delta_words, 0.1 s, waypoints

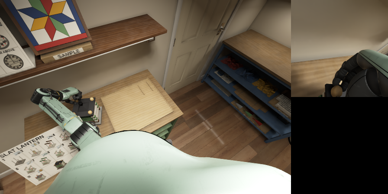R -506 749 468, 0 100 0, 39 0 92, 18, tips 13 37 147, 32 74 149, 8 75 149, -13 52 67. Base. Camera 936, 0 83 55, 100 0 0

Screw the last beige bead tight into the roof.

R near 1 tipaway 0 open 6t500498500i500502500m500503500r500499501 B500500500
